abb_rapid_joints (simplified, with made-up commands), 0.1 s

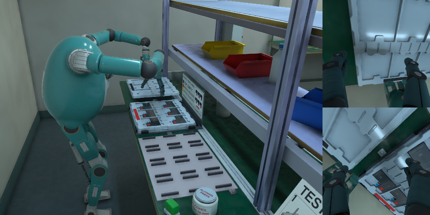R joints 87 39 -68 95 94 -89 112, 427 -30 95, -15 11 -98, 77 -62 -18, 126, tips 0 -75 145, 12 74 147, -12 74 146. L joints 71 81 -61 104 -80 78 -52, 447 312 98, -1 -18 -98, 1 -98 18, 126, tips 0 76 146, 12 -74 147, -12 -74 147. Torso joints 474. Base. Camera 110 -1661 709, 21 89 -40, 98 -22 1
T_ROB_R: MoveAbsJ [87.0,39.4,-67.6,95.1,94.1,-88.5,111.6], v10, fine, tool0;
T_ROB_R: g_MoveTo 126.1;
T_ROB_R: Set_thumb [0.0,-74.7,145.1];
T_ROB_R: Set_index [11.5,73.9,146.5];
T_ROB_R: Set_middle [-11.5,74.1,146.4];
T_ROB_L: MoveAbsJ [70.6,81.0,-61.1,103.7,-80.4,78.2,-51.7], v10, fine, tool0;
T_ROB_L: g_MoveTo 126.1;
T_ROB_L: Set_thumb [0.0,75.5,145.5];
T_ROB_L: Set_index [11.5,-74.2,146.7];
T_ROB_L: Set_middle [-11.5,-74.0,146.8];
Set_torso [473.8];
Set_base [0.0,0.0,0.0];

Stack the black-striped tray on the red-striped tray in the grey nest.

T_ROB_R: MoveAbsJ [88.7,37.6,-68.4,92.1,93.9,-86.7,119.7], v150, fine, tool0;
T_ROB_R: g_MoveTo 125.7;
T_ROB_R: Set_thumb [0.0,-74.8,145.1];
T_ROB_R: Set_index [11.5,73.7,146.1];
T_ROB_R: Set_middle [-11.5,74.0,146.0];
T_ROB_L: MoveAbsJ [70.8,81.3,-60.9,104.0,-80.3,78.2,-51.6], v20, fine, tool0;
T_ROB_L: Set_thumb [0.0,75.4,145.6];
T_ROB_L: Set_index [11.5,-74.1,146.8];
T_ROB_L: Set_middle [-11.5,-73.5,146.6];
Set_torso [472.9];
